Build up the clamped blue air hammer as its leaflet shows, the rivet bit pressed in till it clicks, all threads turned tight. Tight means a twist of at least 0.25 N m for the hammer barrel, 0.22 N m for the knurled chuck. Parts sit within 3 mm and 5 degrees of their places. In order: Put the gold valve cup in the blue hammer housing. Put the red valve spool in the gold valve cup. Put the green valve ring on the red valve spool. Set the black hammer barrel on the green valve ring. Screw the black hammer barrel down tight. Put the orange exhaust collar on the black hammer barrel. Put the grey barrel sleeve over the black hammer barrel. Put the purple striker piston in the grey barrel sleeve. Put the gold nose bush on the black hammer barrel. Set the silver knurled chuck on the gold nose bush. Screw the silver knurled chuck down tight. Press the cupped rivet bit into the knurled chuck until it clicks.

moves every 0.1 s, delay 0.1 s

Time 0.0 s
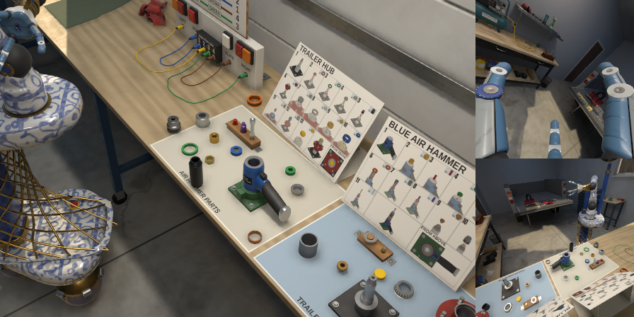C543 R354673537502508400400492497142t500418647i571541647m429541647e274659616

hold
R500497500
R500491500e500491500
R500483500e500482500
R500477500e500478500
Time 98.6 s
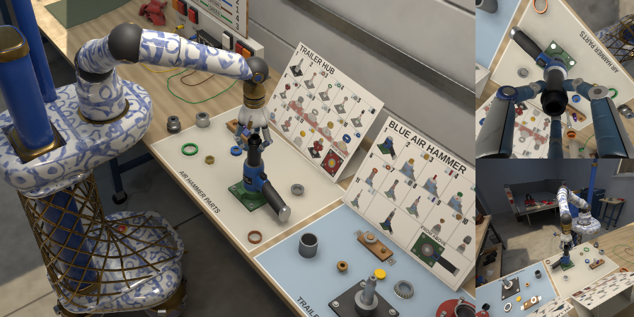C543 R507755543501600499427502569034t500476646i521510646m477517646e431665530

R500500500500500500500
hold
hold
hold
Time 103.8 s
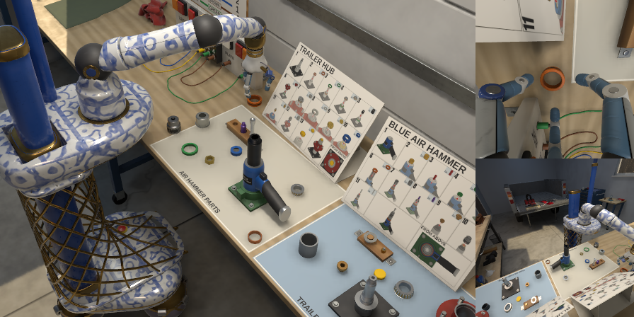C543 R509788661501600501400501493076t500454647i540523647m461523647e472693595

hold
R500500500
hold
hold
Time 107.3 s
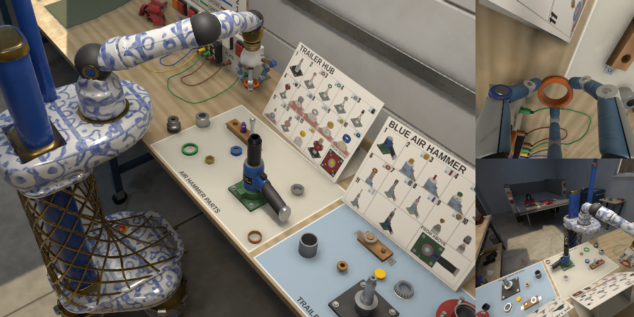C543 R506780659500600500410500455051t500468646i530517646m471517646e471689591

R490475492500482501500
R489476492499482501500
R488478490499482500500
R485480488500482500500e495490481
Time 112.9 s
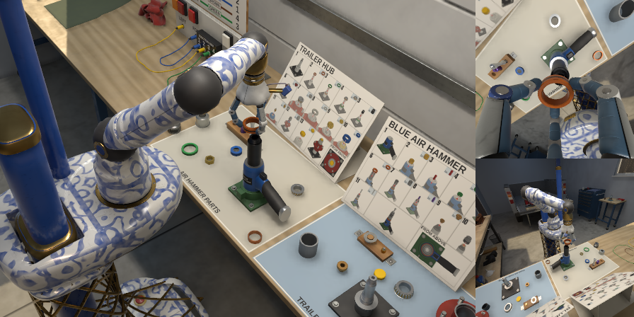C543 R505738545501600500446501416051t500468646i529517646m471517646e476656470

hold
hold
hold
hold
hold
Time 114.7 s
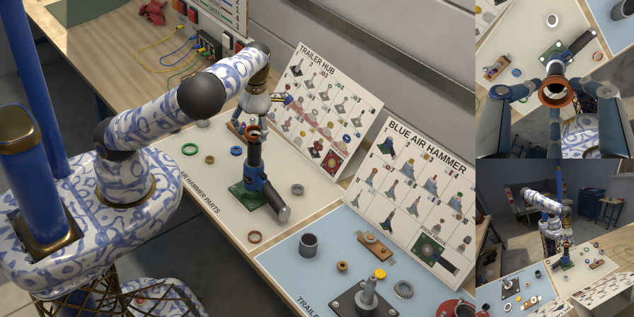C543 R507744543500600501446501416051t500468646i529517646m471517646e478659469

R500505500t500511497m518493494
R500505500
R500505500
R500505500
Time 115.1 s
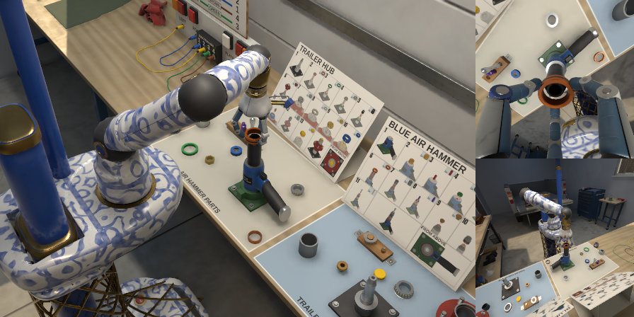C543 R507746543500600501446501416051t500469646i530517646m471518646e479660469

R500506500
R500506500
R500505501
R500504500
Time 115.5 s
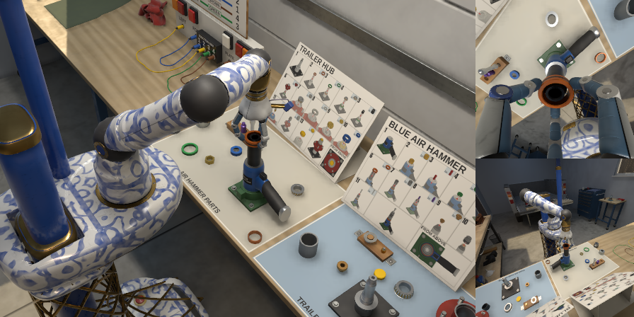C543 R507749543500600501446501416051t500469646i530517646m471518646e480660469

hold
R499500500
R499500500
hold
hold
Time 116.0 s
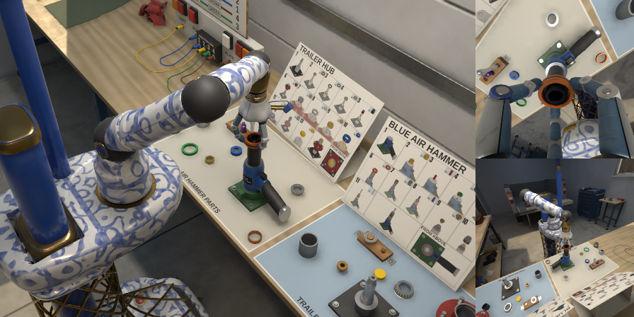C543 R507750543500600502446501416051t500469646i530517646m471518646e480661470

R500502500
R500511500i482493494m517491494
R500522500
R500529500
R500532500
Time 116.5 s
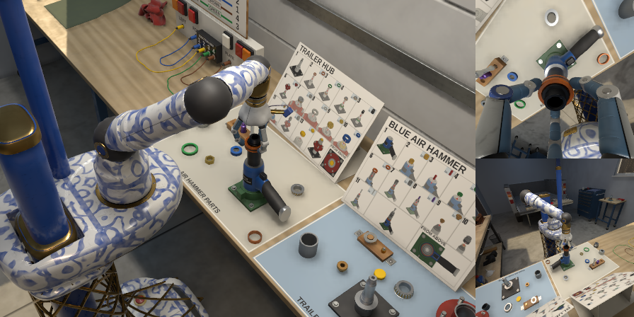C543 R507755543500600501446501416051t500468646i530517646m471518646e482662470

R499529500e512514503
R499523500t500508497i486495496m513494496
R500513500t500503499i495498499m504498499
Rt500499500i501500500m499500500
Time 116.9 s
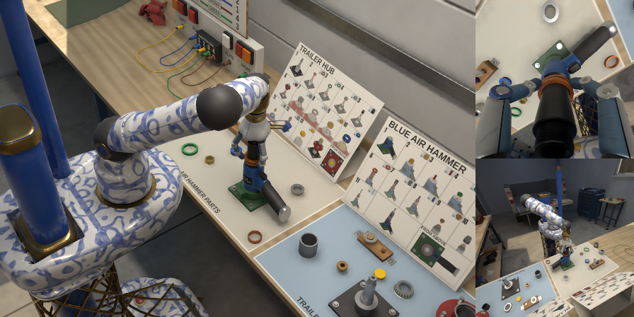C543 R507768543500600501446501416051t500468646i530518646m471518646e487668472

Rt500499500i501501500m499501500
Rt500498500i501501500m499501500
Rt500498500i501501500m498501500
Rt500493500i505503500m495503500
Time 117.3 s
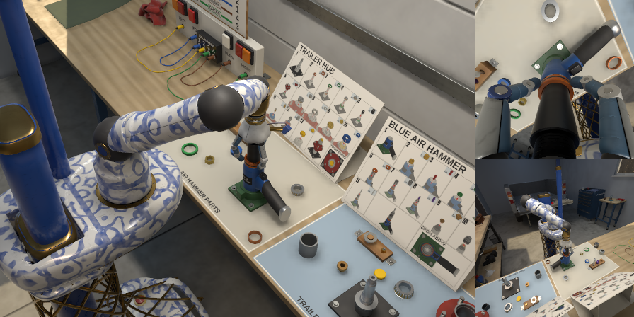C543 R507769543500600501446501416056t500466646i532519646m469519646e488668472

Rt500492500i506504500m494503500
Ri505503500m496502500
Ri502501500
hold
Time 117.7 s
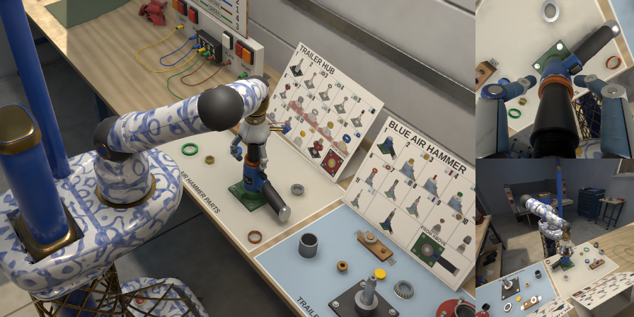C543 R507769543500600501446501416068t500459646i537522646m464521646e487668472

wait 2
R500488500
R500476500
R499468500
R500462500t500499500i501500500m498500500
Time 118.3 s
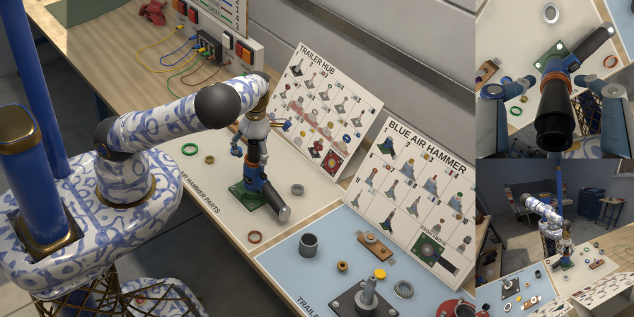C543 R507765543500600501446501416069t500458646i537522646m464521646e485666471

R500455500500499500500e484486494
R502453496500499499500e482487491
R511463482501501496500
R520478467503504492500
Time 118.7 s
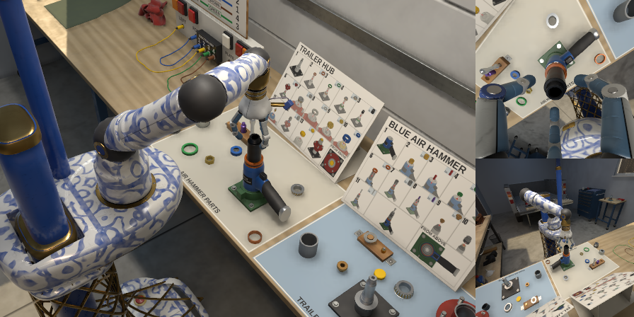C543 R508745542502600502447503415070t500457646i538521646m462521646e478659468

R525491458504506488500
R526501456503506485500
R526511457501505484500
R525519459500504484500e480501481
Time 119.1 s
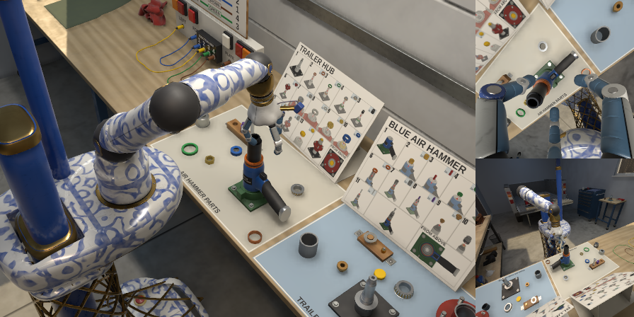C543 R519740526519598507442517420071t500457646i538521646m462521646e465656456

R524526462499503488500e491506485
R522532464497502494500e503511490
R522535467496501502500e516520492
R522538469496500510500e526529492
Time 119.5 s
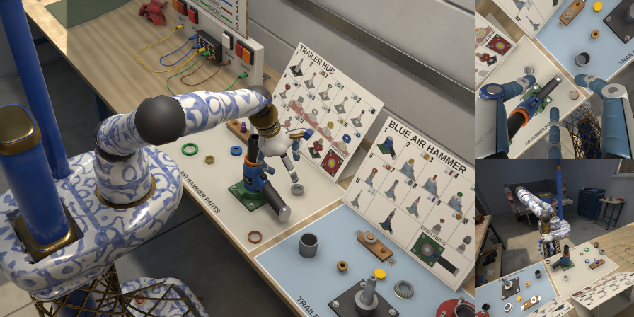C543 R530751509535594504442525422071t500457646i538522646m462521646e461659449

R521541470497499515500e531536493
R520542472498499516500e532540496
R518541473498498515500e529540499
R516539476499498514500e526538501
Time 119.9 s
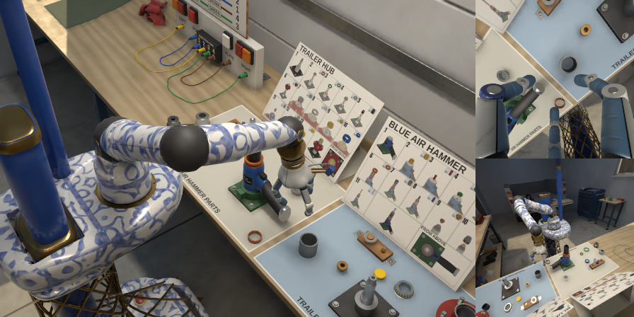C543 R539768496516599501440510421071t500457646i538521646m462521646e473674445

R513531481499498510500e519530502
R509523486499498505500
R504512493
hold
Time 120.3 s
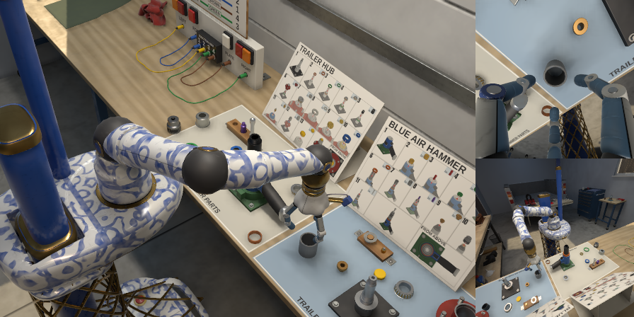C543 R545781487500600500441500419071t500457646i538522646m462521646e481688445

hold
R500500500
hold
hold
hold
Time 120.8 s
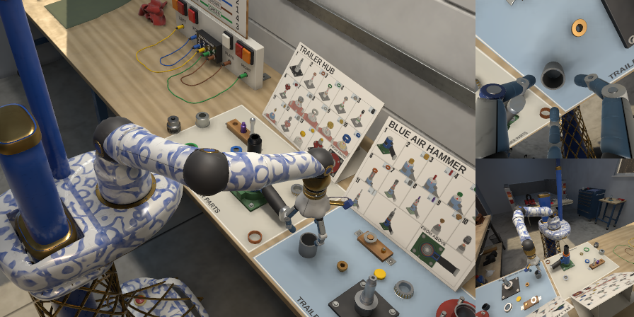C543 R545782487500600500442500419071t500457646i538522646m462521646e481689446

R502508502
R503516503
R502522502500501500500
R501524501
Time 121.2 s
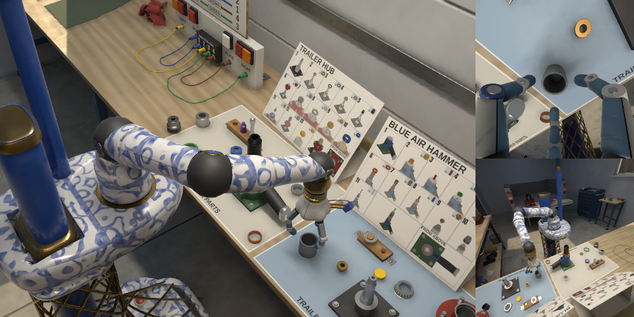C543 R546786487500600500442500419071t500457646i538522646m462521646e483691446

R501521501500500500500
R500517500
R500509500
hold
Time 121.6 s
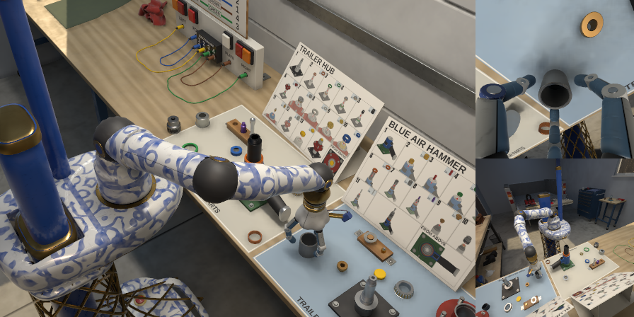C543 R546796488500600500441500419071t500457646i538522646m462521646e485696447

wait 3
Rt500505500i495498500m505498500
Rt500511500i491495500m510495500
Rt500511500i490494500m510495500
Rt500511500i490494500m510494500
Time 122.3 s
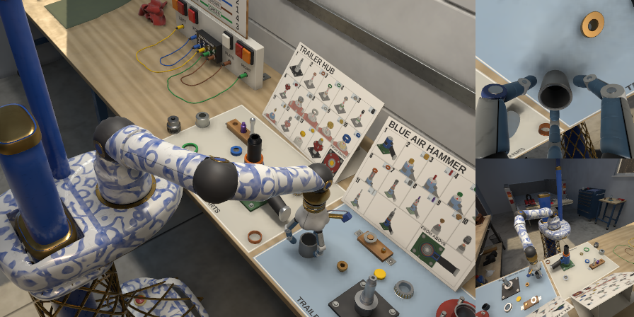C543 R546796488500600500441500419067t500459646i536521646m464521646e486696447

Rt500501500i498499500m502499500
Rt500506498i492495497m509495497
Rt500512495i484491493m516491493
Rt500516494i480489491m520488491
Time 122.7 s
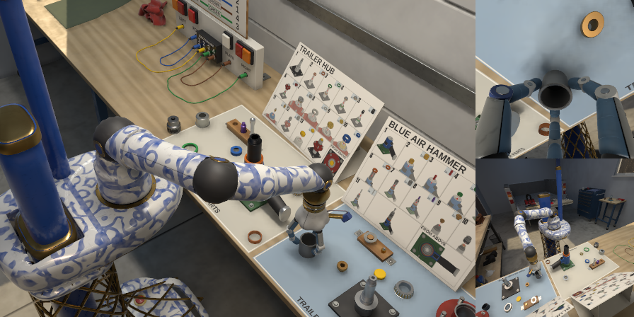C543 R546796488500600500441500419048t500469646i528516646m472516646e486696447

Ri481489492m519489492
hold
hold
R499488501
R498476502
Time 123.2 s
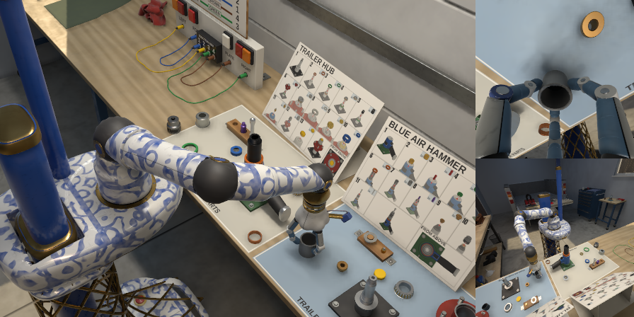C543 R546796488500600500441500419046t500469646i527515645m473515646e486696447

R494466508500498500500e492482498
R490461513500497500500
R487457518500496500500
R484455521500495501500
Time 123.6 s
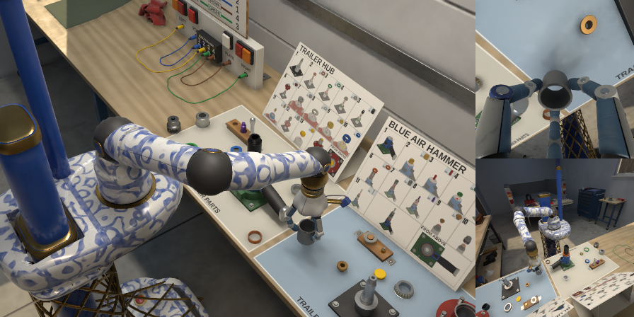C543 R544784490500600500443500418046t500469646i527515645m473515646e482688447

R483455522501495501500
R484455522501495501500
R483455523500494501500e490478506
R482457525500493501500
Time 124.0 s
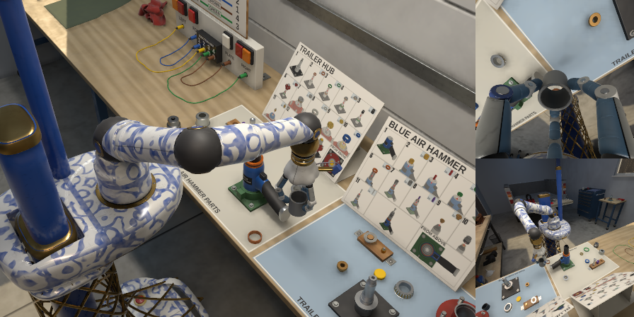C543 R536762500501600500449500414046t500469646i527515645m473515646e477675449

R480459527500492501500
R478462530500492501500
R476467533501491501500
R474471536501489501500
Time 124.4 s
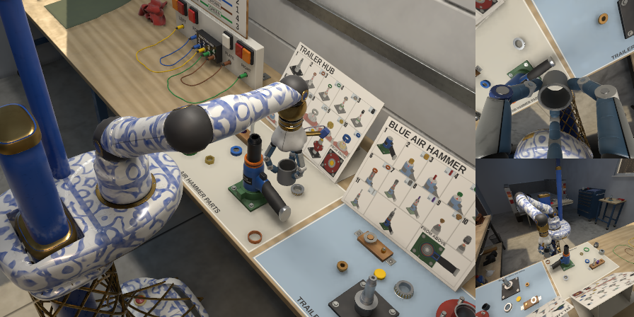C543 R527744511501600499459500409046t500469646i527515645m473515646e472665453

R472476538500488501500
R470482540500487501500e504492514
R470488540501486501500
R473493537501487501500
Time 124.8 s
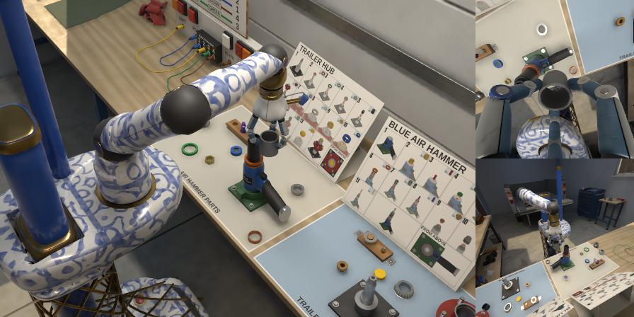C543 R515734527501600499476500403046t500469646i527515645m473515646e472659459

R478496530500489501500
R484498522500492501500
R491499511501495500500
R497500503
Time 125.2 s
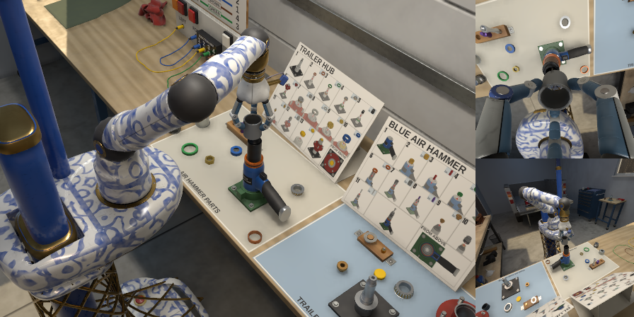C543 R505732540500600499493499400046t500469646i527515645m473515646e474657466

R500500500
hold
hold
hold
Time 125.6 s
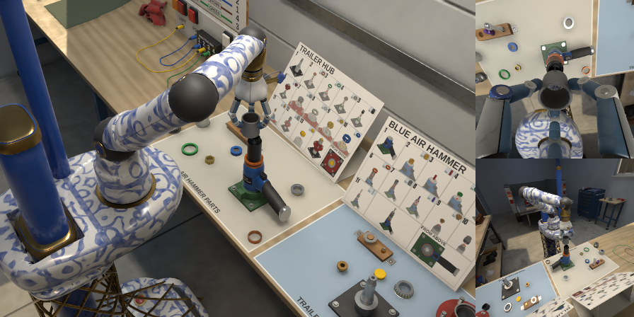C543 R504732541500600500495500400046t500469646i527515645m473515646e474657466

hold
R501501500
R502503501
R503504502i483489493m518489493
R503504502
R502504501
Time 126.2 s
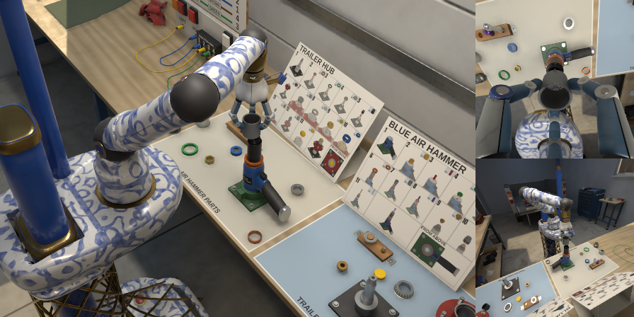C543 R505733541500600500495500400046t500469646i527515645m473515646e475658466

R502504501501500500500
R503504502
R504504502
R503504501
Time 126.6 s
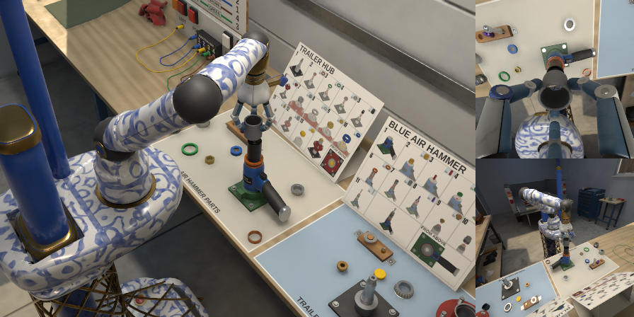C543 R506735542500600501494501400046t500469646i527515645m473515646e477659467

R502505501
R502505501
R501505500
R500505500
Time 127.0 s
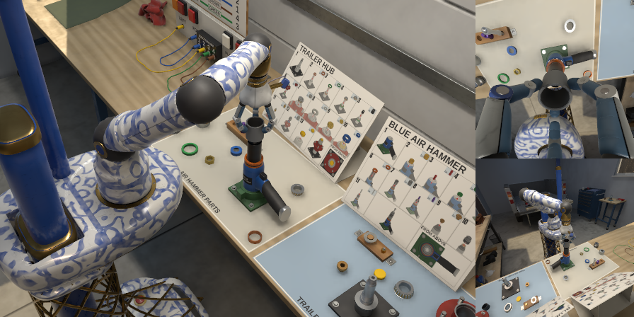C543 R507738543500600501494501400046t500469646i527515645m473515646e478660467

R499505500
R500505500
R500505500
R500505500
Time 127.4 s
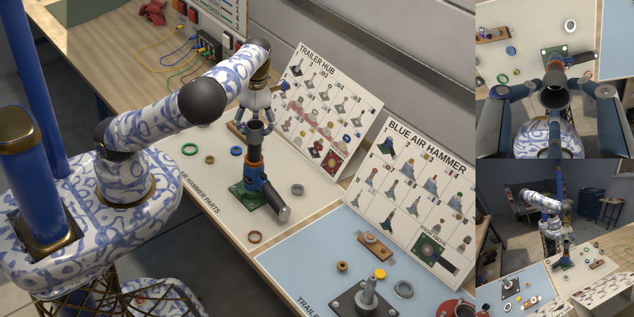C543 R507740543500600501494501400046t500469646i527515645m473515646e479660467

R500505500
R500505500m517488492
R500504500
hold
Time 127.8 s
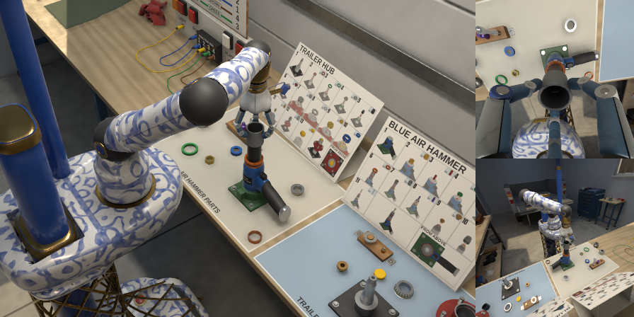C543 R507742543500600501494501400046t500469646i527515645m473515646e479661468

hold
hold
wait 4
R500509500
R500518500
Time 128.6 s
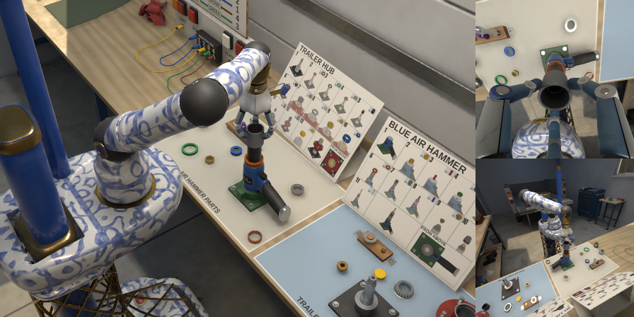C543 R507743543500600501494501400046t500469646i527515645m473515646e480661468

R500523500
R500525500
R500522500
R500517500t500512496i487492495m513492495
